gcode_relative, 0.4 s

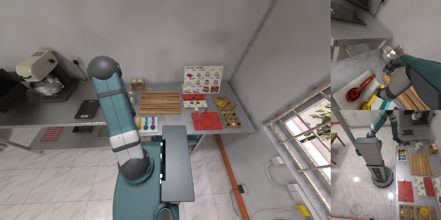R 223 -412 157, 6 -4 -100, 28 -96 5, 52, tips 15 13 124, 24 80 125, 6 80 125. Base. Head -90 53. Camera -60 98 922, 0 -60 -80, -100 0 0

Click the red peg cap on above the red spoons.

G91 G1 X-9.9 Y18.5 Z23.4 A-0.3 B0.4 C-0.1 S52.1
